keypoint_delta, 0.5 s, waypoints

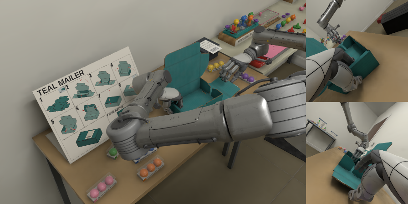R 365 873 1099, -48 80 -35, -65 -59 -48, 61, tips 12 12 134, 25 89 135, 7 90 136, -11 90 131. L 86 890 899, 6 100 7, -88 9 -46, 3, tips 18 -44 131, 24 -65 134, 6 -63 134, -11 -61 130. Base. Camera 916, 0 68 73, 100 0 0

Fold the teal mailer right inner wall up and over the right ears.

R498503500498497499504503503t500500500i500500500m500501500r500501500 L501507500503499501495500497t492476488i497520491m500507497r500503498 B500500500
